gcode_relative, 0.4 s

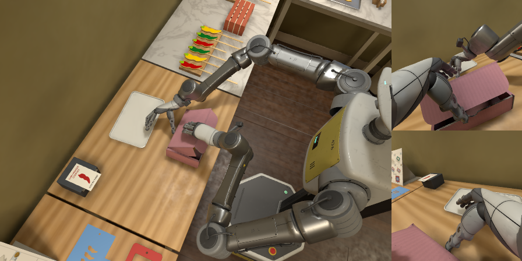R 731 22 59, -17 65 -74, 97 24 0, 104, tips 9 -8 134, 25 112 135, 7 112 136, -11 113 131. L 554 3 136, 21 -29 -93, -98 0 -22, 104, tips 9 12 132, 25 -112 135, 7 -113 135, -12 -114 132. Base. Camera 469 557 1145, 9 -48 -87, -92 -37 11

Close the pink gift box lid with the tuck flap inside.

T1 G91 G1 X0.0 Y0.0 Z0.0 A0.0 B0.0 C0.0 S103.7
T1 M100 (thumb) 0.0 -1.3 -0.8
T2 G91 G1 X2.4 Y0.3 Z-2.1 A0.2 B-0.8 C0.0 S92.4
T2 M100 (thumb) 0.3 -1.9 0.7
